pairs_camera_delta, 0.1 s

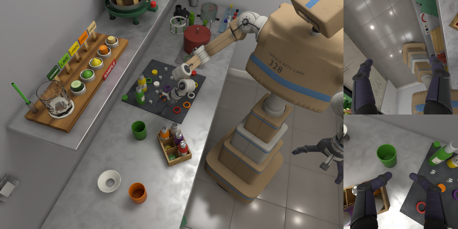R -75 -32 1336, -63 46 63, -3 -82 57, 39, tips 0 -28 145, 0 28 146. L 480 171 811, 1 56 83, -72 -56 40, 126, tips 0 75 146, 0 -74 147. Base. Camera 1260, -1 -56 -83

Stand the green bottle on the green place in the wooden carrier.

R: position x=-32 y=-38 z=+27 rotation rx=+0.3 ry=+2.2 rz=-2.2 grip=-1 thumb thumb_x=+0 thumb_y=+1 thumb_z=+0 index index_x=+0 index_y=+0 index_z=+0 | L: position x=+0 y=+0 z=+0 | base forward=+0 left=+0 turn_left=+0.0
